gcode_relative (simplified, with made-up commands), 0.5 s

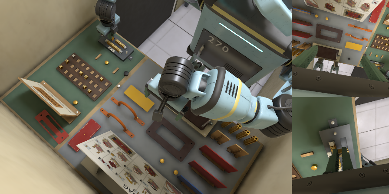R 206 -518 66, -9 1 -100, -100 2 9, 10. L 458 -60 398, 0 0 -100, 0 -100 0, 110. Base. Camera 729 6 1115, -33 -16 -93, -62 78 9

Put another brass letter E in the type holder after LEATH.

T1 G91 G1 X-12.6 Y3.1 Z-14.6 A0.0 B0.0 C0.0 S0.0
